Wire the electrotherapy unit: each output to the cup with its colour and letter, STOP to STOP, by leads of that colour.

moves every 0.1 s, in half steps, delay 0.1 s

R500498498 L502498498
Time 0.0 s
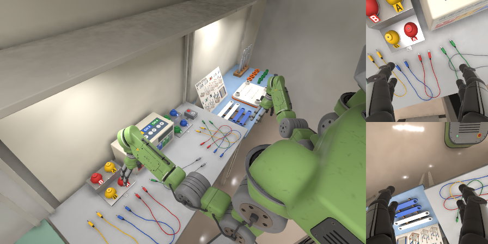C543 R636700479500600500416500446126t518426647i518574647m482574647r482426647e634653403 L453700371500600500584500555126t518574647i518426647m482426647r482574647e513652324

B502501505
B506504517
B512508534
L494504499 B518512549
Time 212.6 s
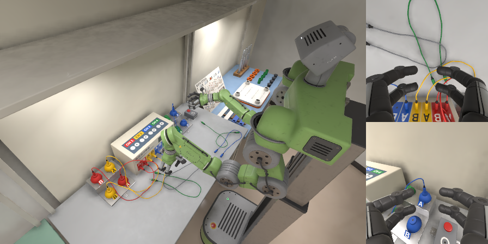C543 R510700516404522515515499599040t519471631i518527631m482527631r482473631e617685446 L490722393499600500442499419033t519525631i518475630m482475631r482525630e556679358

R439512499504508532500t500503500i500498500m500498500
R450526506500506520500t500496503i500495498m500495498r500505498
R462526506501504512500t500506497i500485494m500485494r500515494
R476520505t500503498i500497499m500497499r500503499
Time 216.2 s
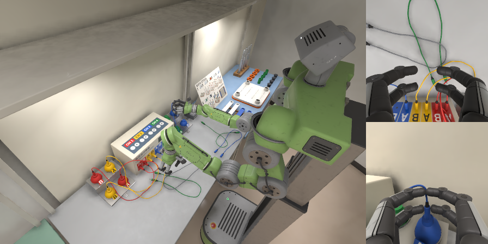C543 R486713519402500520520499598000t519491632i518506633m482514631r482487631e602692455 L490722393499600500442499419033t519525631i518475630m482475631r482525630e556679358

Rt500513490i500481485m500481489r500519489
Rt500519483i500472474m500473479r500528479
Rt500520483i500470472m500472477r500529476
Rr500528477
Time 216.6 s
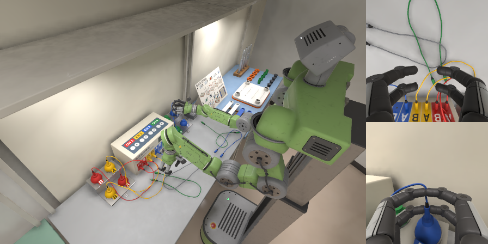C543 R486713519402500520520499598000t519493630i518504630m482511629r482490630e602692455 L490722393499600500442499419033t519525631i518475630m482475631r482525630e556679358

Rt499519485i500471474m500473479r500528478
Rm500473480
hold
hold
R502512498
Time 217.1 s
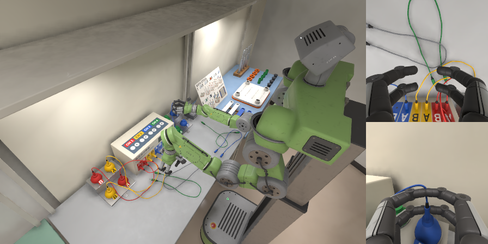C543 R486713519402500520520499598000t518493630i518504630m482511629r482490629e602692455 L490722393499600500442499419033t519525631i518475630m482475631r482525630e556679358

R502524498
R502534498
R502542498
R504544498
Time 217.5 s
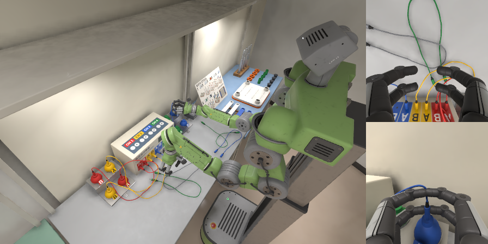C543 R486713519402498520520498598000t518493630i518504631m482511629r482490629e601692457 L491721392499600500442500419033t519525631i518475630m482475631r482525630e556679358

R504540498
R504524498
R504508498
R502502498
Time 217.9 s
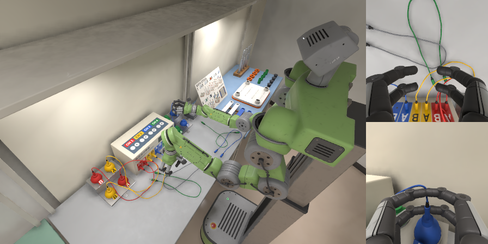C543 R486713519402499520520499598000t518493630i518504631m482511629r482490629e601692456 L490722392499600500442500419033t519525631i518475630m482475631r482525630e556680358

R504498498
hold
R504498498
hold
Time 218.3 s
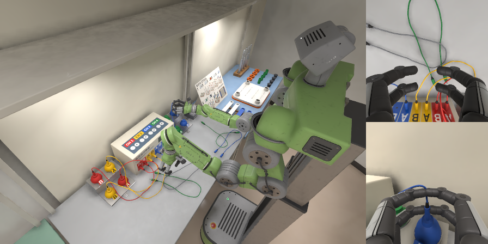C543 R486713519402500520520499598000t518493630i518504631m482511629r482490629e602692455 L490722393499600500442499419033t519525631i518475630m482475631r482525630e556679358

R502498498
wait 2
Rt500516489i500474480m500476485r500524484
R502500498t500499506i500495502m500494505r500506504
Rt500474515i500528515m500518514r500481514
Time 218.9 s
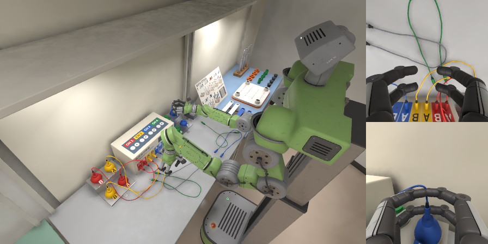C543 R486713519402500520520499598000t518493630i518504631m482511629r482490629e602692455 L490722393499600500442499419033t519525631i518475630m482475631r482525630e556679358

Rt500463515i500541514m500531515r500469515
R496498500t500462510i500548511m500535511r500464511
R500496500t501476502i500527503m500526505r500475505
R508496497t501487499i500509500m500511502r500489502
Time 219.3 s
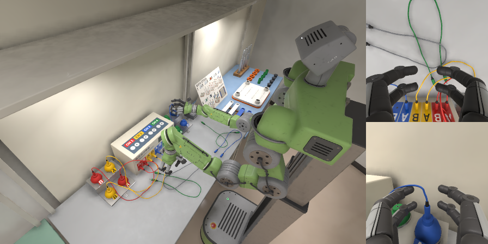C543 R486713519402500520520499598061t518461646i518538647m482536645r482465645e602692455 L490722393499600500442499419033t519525631i518475630m482475631r482525630e556679358

R515496494t500496498r500497500
R523496493t500501500
R529498493t500504501i500499500
R534494494i500499500
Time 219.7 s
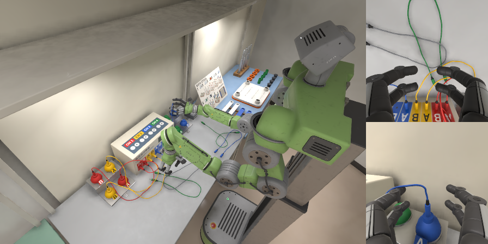C543 R489713518402500520520499598080t518451646i518547647m482547647r482454646e605693453 L490722392499600500442499419033t519525631i518475630m482475631r482525630e556679358

R538490494
R541484491500500498500
R543478491499500494500
R550474494499500488500
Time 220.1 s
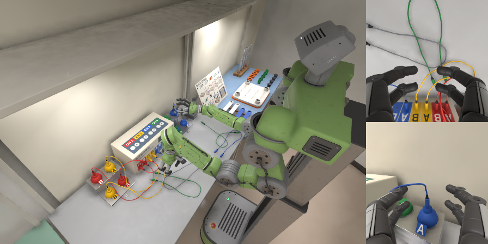C543 R496711517402501520520499598077t519454647i518547647m482547647r482453646e610694450 L490722393499600500442499419033t519525631i518475630m482475631r482525630e556679358

R554474498496500482500
R557476505495500478500
R558478511495500474500
R558482517495500470500
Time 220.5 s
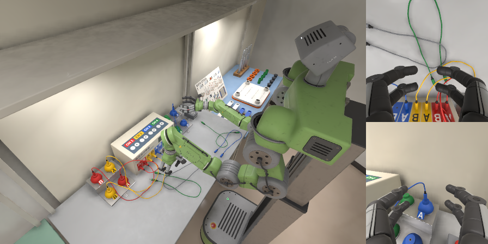C543 R509706517403516520520499598077t519454647i518547647m482547647r482453646e618688444 L490722392499600500442499419033t519525631i518475630m482475631r482525630e556679358

R561488519492500467500
R558492517492500467500e507456505 Le500502500
R556496516492500469500
R550498510495500470500
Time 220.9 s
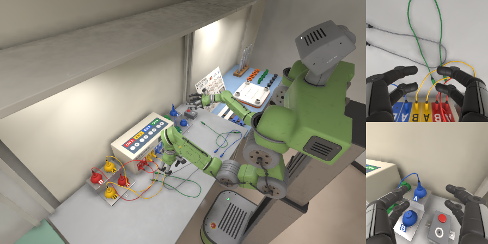C543 R522704521410539519520499598077t519454647i518547647m482547647r482453646e620680444 L490722393499600500442499419033t519525631i518475630m482475631r482525630e556679358

R543502505495500474500
R532498500496498480500
R522500499496498486500
R512498499499500492500
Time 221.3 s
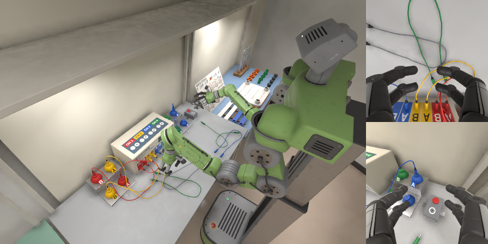C543 R530705522418554517520499598077t519454647i518547647m482547647r482453646e621676445 L490722393499600500442499419033t519525631i518475630m482475631r482525630e556680358

hold
R500498498
hold
hold
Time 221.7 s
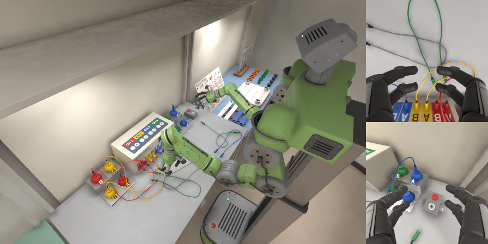C543 R531705522419556517520499598077t519454647i518547647m482547647r482453646e621676445 L490722393499600500442499419033t519525631i518475630m482475631r482525630e556680358

hold
R520500500t500505497i500495496m500495496r500506495 L523500507500498500500
R543502503500500498500t500509491i500489489m500489489r500512488e511512493 L548504519500494500500
R568506510497502488500t500511488i500487486m500488486r500514485e512510497 L576506531500482500500
R587508518493502477500t500512487i500488488m500488488r500512489e507502507 L598508545502468502500
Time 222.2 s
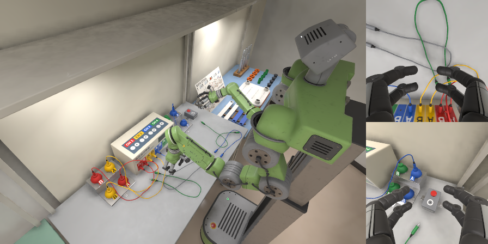C543 R539706523421559517520499598058t519462639i518536638m482536638r482465636e622678444 L499723396499600499447499415033t519525631i518475630m482475631r482525630e562680356

R603510516492500465500t500510492i500490493m500489493r500510495e504490516 L611510554502454502500e532498484
R612516509489498457500i500495497m500495497r500503498e502492520 L617514557502442502500
R611516501486496451500t500503498r500504499e499496524 L613514557504436504500
R608516496488494449500t500503499i500497499m500497499r500503499e497492525 L609512556504434504500e519496474
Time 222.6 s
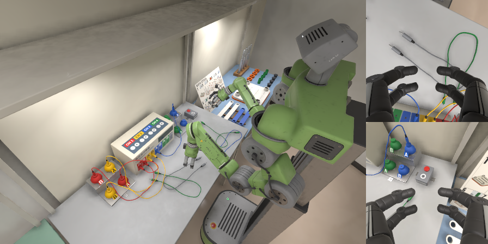C543 R563710525441580511519501598039t519472631i518528631m482528631r482473631e623677447 L523725409496600500485499401033t519525631i518475630m482475631r482525630e572679349

R607516488488494447500t500497503i500495498m500495498r500505498e498490520 L603510553506436501500e508498483
R609516485490496445500t500503502i500484494m500484494r500515494e497496512 L601512553508436501500e501500490
R613518489492496445500t500503499i500499500m500499500r500501500 L603512553510434501500e496502498
R614520493492498449500r500497502 L603510555510434499500
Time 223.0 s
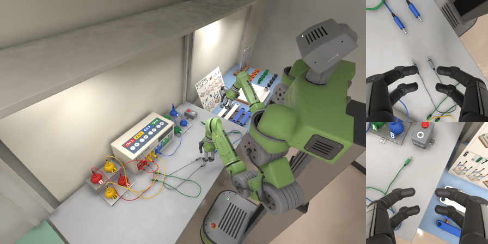C543 R584714523471595504516501599030t519473633i518519628m482519628r482481628e623676450 L542728419493600501526503404033t519525631i518475630m482475631r482525630e573679347

R602520496493502457500 L605512556512434499500
R586522498496504466500 L607516556512436499500
R556520500498504480500 L599524553510446497500
R530520499 L586534546508458497500
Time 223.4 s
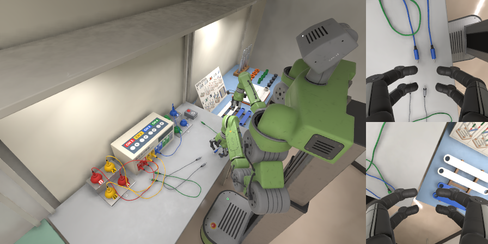C543 R605719523498600500518500598032t519476630i518524630m482524630r482476631e624674450 L564731431491599505567510426033t519525631i518475630m482475631r482525630e571678351

R514514498500500496500 L554538530506474497500
R508508497 L522532514
L504524504504496498500
L502514500
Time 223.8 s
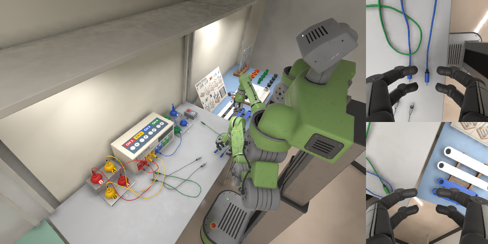C543 R608722523500600500518500598032t519476630i518524630m482524630r482475631e624676450 L574738437491599506578511438033t519525631i518475630m482475631r482525630e572679356

R500498498
L502500500
L500500500500500500500
hold
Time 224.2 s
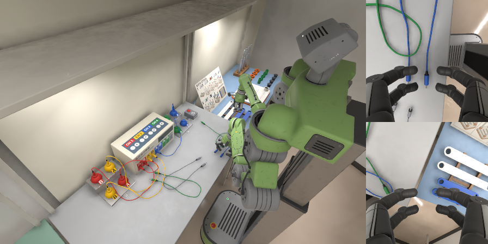C543 R608722523500600500518500598032t519476630i518524630m482524630r482475631e624676450 L574740437492599507579511439033t519525631i518475630m482475631r482525630e572680356

hold
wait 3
R500498496 L500498496
L499498494
hold
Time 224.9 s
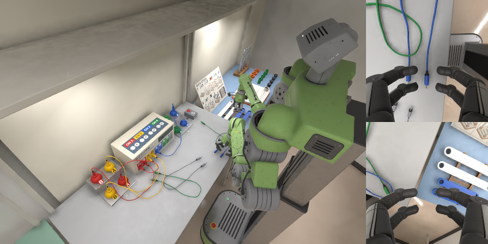C543 R608722523500600500518500598032t519476630i518524630m482524630r482475631e624676450 L574739437492599507579511439033t519525631i518475630m482475631r482525630e572680356

hold
hold
L498522500t500496500i500505500m500505500r500495500
L496542500e500520502
L496542500500502500500t500496500m500505500r500495500e500520502
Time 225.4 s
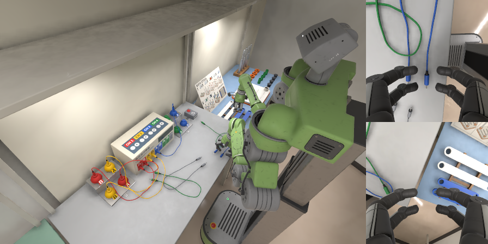C543 R608722523500600500518500598032t519476630i518524630m482524630r482475631e624676450 L574743437492599506579510439029t519523631i518477630m482477631r482523631e572682356

L498530500t500497500i500505500m500505500r500495500e500514502
L500516500i500505500m500505500r500495500e500506500
Lt500498501m500505500r500496501e500502498
Lt500498501i500505500m500505500r500496501
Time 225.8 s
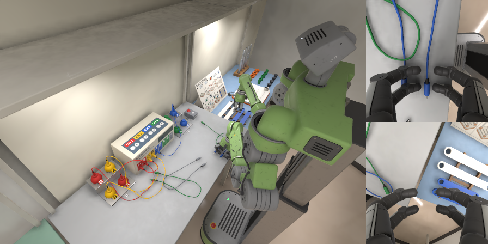C543 R608722523500600500518500598032t519476630i518524630m482524630r482475631e624677450 L573747437492599507578510438019t519518629i518483630m482483631r482517629e572683357

Lt500498501i500505500m500505500r500496501
Lt500497501m500505500r500496501
Li500505500m500505500r500497501
Lt500497501i500505500m500500499r500502501
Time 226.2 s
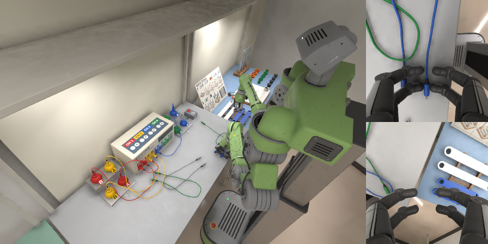C543 R608722523500600500518500598032t519476630i518524630m482524630r482475631e624677450 L574748438492599507578510438011t519515629i518488630m482488631r482512629e572683357

Lt500497501i500505500m500500499
Lt500497501i500505500
Lt500497502i500505500
Lt500497502i500505500
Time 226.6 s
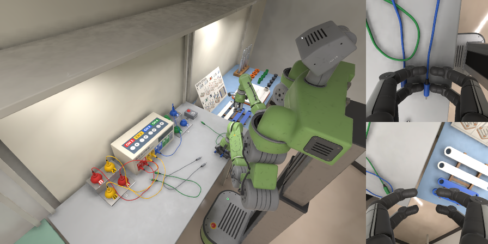C543 R608722523500600500518500598032t519476630i518524630m482524630r482475631e624677450 L573748438492599507578510438002t519511629i518493630m482487631r482513629e572683357

Lt500497501i500505500
Lt500497501i500505500
Lt500501501i500501499
Lt500494496i500512491m500512493r500490495
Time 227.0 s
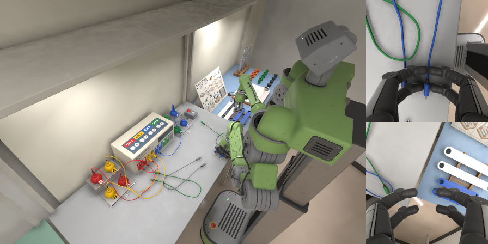C543 R608722523500600500518500598032t519476630i518524630m482524630r482475631e624677450 L573747438492599507578511438000t519509630i518495631m482487631r482514629e572683357

Lt500486490i500523482m500523485r500479487
L500498496t500481485i500529473m500528477r500472479
L498480500t500482486i500529474m500526479r500474480
L497456510502502502500t500481486m500526480
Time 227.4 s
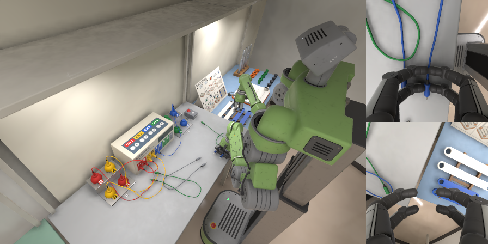C543 R608722523500600500518500598032t519476630i518524630m482524630r482475631e624677450 L573747437492599506578510438000t519508629i518495630m482491629r482512628e572683357

L499434522504504504500r500474481
L500420532507510505500
L499414546513518507500i500529474r500473481
L499412557517522506500
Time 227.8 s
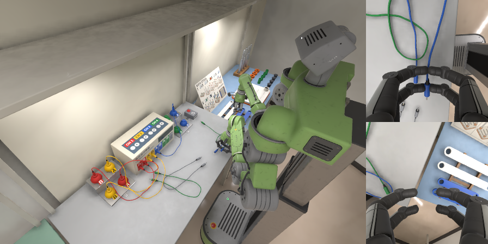C543 R608722523500600500518500598032t519476630i518524630m482524630r482475631e624677450 L573735442490599510575514436000t519508629i518495631m482491628r482512628e572680359

L499414561519524508500
L499416563521524510500
L499414563521526510500m500527479
L499412559521526510500
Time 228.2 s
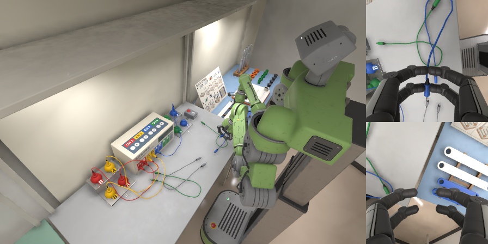C543 R608722523500600500518500598032t519476630i518524630m482524630r482475631e624677450 L572716456487596525562528427000t519508629i518495631m482491629r482511629e573676366

L498406551521528512500r500473480
L496402539522530516500
L495400527523534522500
L494396517523538527500
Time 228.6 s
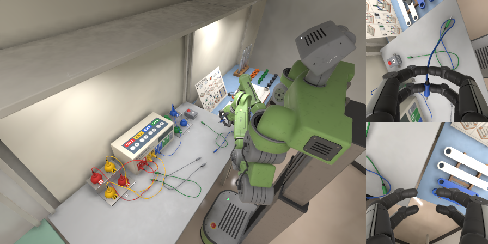C543 R608722523500600500518500598032t519476630i518524630m482524630r482475631e624677450 L571694469486588545539546420000t519508629i518495631m482491629r482511629e574673372

L493394507524538529500
L492394501522538532500
L490392499522540532500
L490394499522540532500
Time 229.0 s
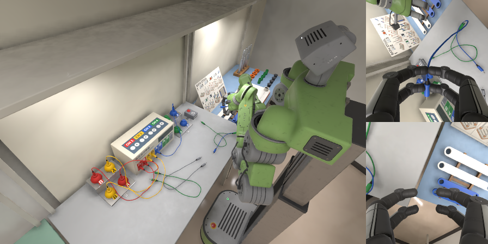C543 R608722523500600500518500598032t519476630i518524630m482524630r482475631e624677450 L570670472483576563503564424000t519508629i518495631m482491629r482511629e574671372

L488394499522538534500
L488394497520536536500
L486394498517532542500
L484396500512526549500
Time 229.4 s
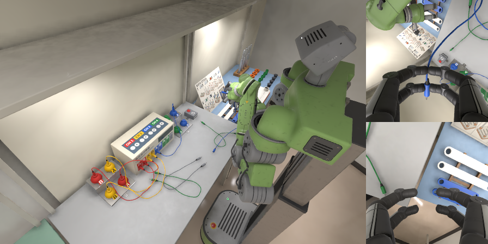C543 R608722523500600500518500598032t519476630i518524630m482524630r482475631e624677450 L567647472485561578465571438000t519508629i518495631m482491629r482511629e573668376

L482396500509518557500
L482396500507514562500
L482398500505514564500
L478396501505514564500
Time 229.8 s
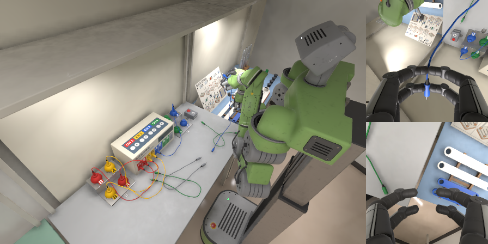C543 R608722523500600500518500598032t519476630i518524630m482524630r482475631e624677450 L563627473475549583434555448000t519508629i518495631m482491629r482511629e575663382

L478398501507516562500
L480402498507516558500
L482418498506514548500
L486432498506512536500
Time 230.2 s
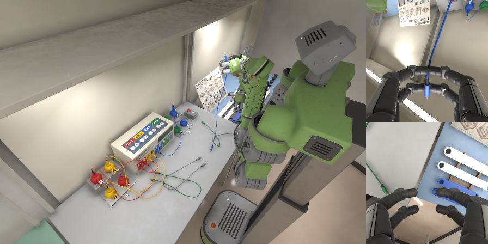C543 R608722523500600500518500598032t519476630i518524630m482524630r482475631e624677450 L558605474467533588411521459000t519508629i518495631m482491629r482511629e576656390

L490448499505510526500
L492460499502506518500
L496472496501504512500
L498482496503502508500
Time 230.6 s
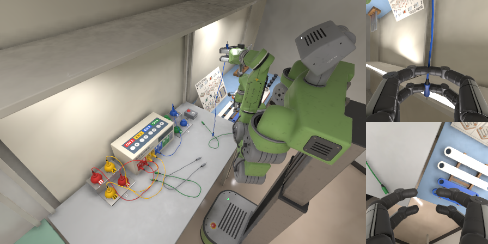C543 R608722523500600500518500598032t519476630i518524630m482524630r482475631e624677450 L555593475467524591406503466000t519508629i518495631m482491629r482511629e575651394

L500490496
hold
Le502510550
Le502510550
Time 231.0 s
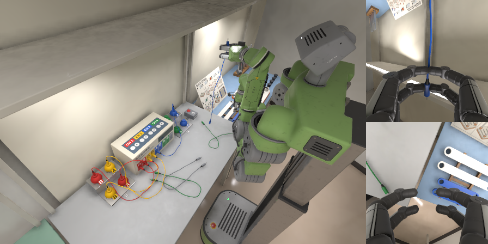C543 R608722523500600500518500598032t519476630i518524630m482524630r482475631e624677450 L555591475467522592406500467000t519508629i518495631m482491629r482511629e574651395

hold
hold
hold
hold
